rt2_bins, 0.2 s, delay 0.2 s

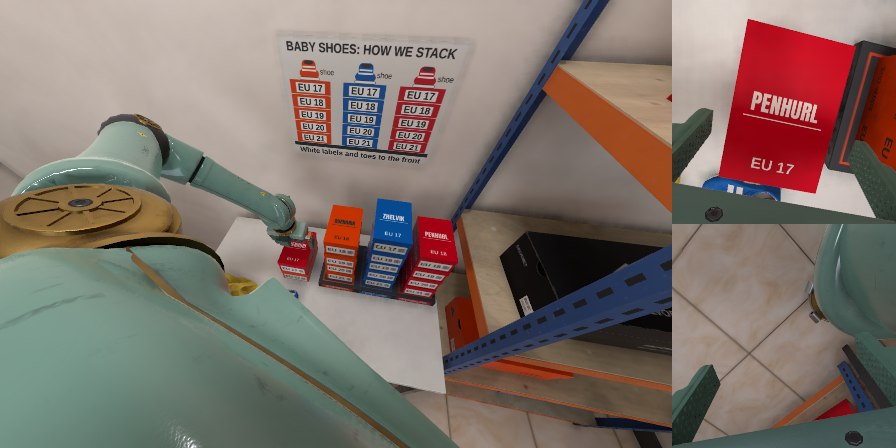R 26 -310 561, 0 0 -100, 1 100 0, 110. L 324 441 881, 19 10 -98, 50 -87 1, 110. Base. Head 41 50. Camera 86 50 1506, 48 42 -77, 65 -76 0

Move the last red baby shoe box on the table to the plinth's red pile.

0 128 128 128 128 128 128 0 132 130 107 128 128 128 0 128 128 128 128 128
